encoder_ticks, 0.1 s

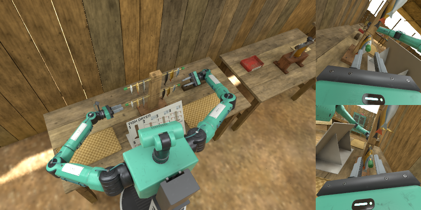R joints 74 70 -94 58 1 102 -140, 560 -508 222, -1 100 0, 87 1 50, 32. L joints 55 42 -71 97 -23 39 -69, 577 14 192, 0 -100 0, -90 0 43, 32. Torso joints 590. Base. Camera -215 240 1481, 45 -31 -84, -46 -88 8
2891,2843,975,2708,2061,3210,457,32,2671,2520,1246,3152,1785,2487,1268,32,590,0,0,2048

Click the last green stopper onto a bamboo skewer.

done
